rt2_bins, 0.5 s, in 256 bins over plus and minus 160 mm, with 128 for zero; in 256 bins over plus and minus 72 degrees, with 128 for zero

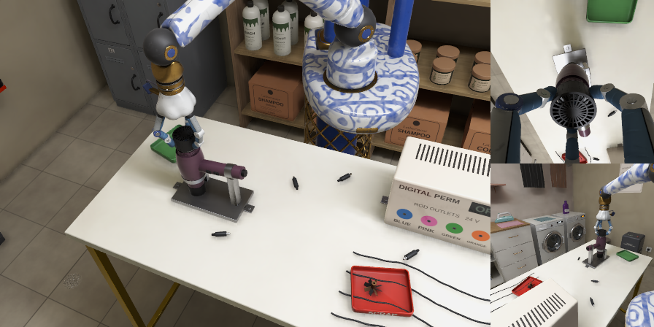R 410 -432 206, 0 1 -100, -43 90 1, 51, tips 0 -32 145, 30 17 146, -30 17 146. Base. Camera 1210 -165 935, -69 -11 -71, -7 99 -9

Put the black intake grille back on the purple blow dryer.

0 128 128 117 128 128 128 189 128 128 128 128 128 128 128 128 128 128 128 128
